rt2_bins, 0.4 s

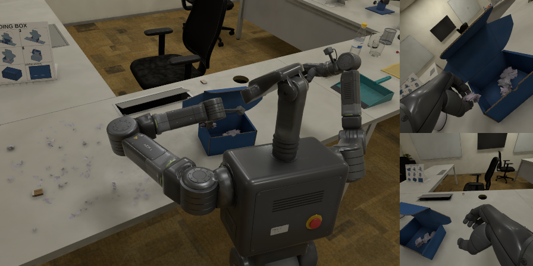R 561 -351 261, 0 64 -76, 100 0 0, 37, tips 15 21 124, 21 73 125, 4 72 125, -12 73 122, -28 75 109. L 522 37 150, 23 -2 -97, -96 16 -23, 12, tips 15 -33 124, 21 -59 126, 4 -59 125, -13 -54 121, -28 -55 109. Base. Camera -514 435 963, 74 -27 -61, -29 -95 6

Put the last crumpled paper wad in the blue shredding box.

0 128 128 128 128 128 128 158 128 128 128 128 128 128 128 128 128 128 128 128 128 128 128 136 52 123 125 119 152 231 128 128 128 128 128 128 128 128 128 128 128 128 128 128 128 128 128 128
